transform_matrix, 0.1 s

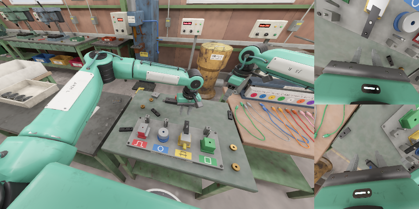R 650 -241 210, 0 1 -100, -84 54 0, 51. L 558 -36 120, -1 0 -100, -23 97 0, 32. Base. Camera 137 19 558, 70 17 -69, 24 -97 0
right matrix: -0.544 -0.839 0.000 0.650 -0.839 0.544 0.007 -0.241 -0.006 0.004 -1.000 0.210; gripper: 0.051
left matrix: -0.972 -0.235 -0.009 0.558 -0.235 0.972 0.000 -0.036 0.008 0.002 -1.000 0.120; gripper: 0.032
base: 0.000 0.000 0.000

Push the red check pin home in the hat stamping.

right matrix: -0.636 -0.772 0.000 0.650 -0.772 0.636 0.008 -0.241 -0.006 0.005 -1.000 0.224
left matrix: -0.927 -0.376 -0.001 0.601 -0.376 0.927 0.002 -0.024 0.000 0.003 -1.000 0.116
